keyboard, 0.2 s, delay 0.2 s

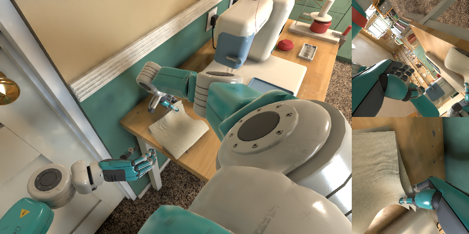R -3 458 388, 73 67 -14, -49 66 58, 0, tips 10 22 84, 16 32 82, 5 32 85, -9 31 81, -18 30 72. L -70 355 177, 44 26 86, -89 0 45, 30, tips 10 -11 82, 14 -51 83, 3 -51 83, -8 -51 80, -18 -53 72. Head -55 52. Camera 1253, 0 79 61, 100 0 0

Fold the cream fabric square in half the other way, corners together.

R> a1 f2
